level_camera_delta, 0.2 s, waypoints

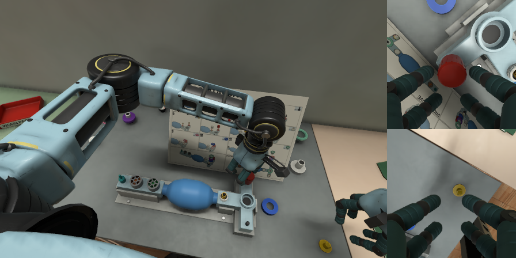R 354 453 97, 0 100 0, 32 0 -95, 23, tips 19 -20 131, 19 20 131, -19 20 131, -19 -20 131. L 143 490 248, 0 100 0, -76 0 -65, 39, tips 19 28 132, 19 -28 131, -19 -19 130, -19 19 130. Base. Camera 585, 0 77 64, 100 0 0

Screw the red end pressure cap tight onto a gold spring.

R500500500499501500501t500500500i500500500m500500500r500500500 L494500483500383500499t500501500i500500500m500492501r500508501 B500500500
